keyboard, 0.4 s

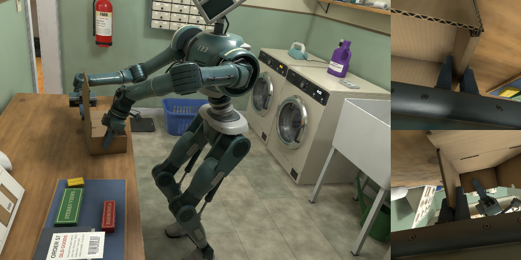R -386 601 1184, 33 43 -84, 93 2 38, 3. L -256 616 1012, -33 93 -14, 37 -1 -93, 13. Base. Camera 1463, 6 45 89, 99 -14 0

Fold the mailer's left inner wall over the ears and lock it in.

R> x3 L> f4 i1 x4
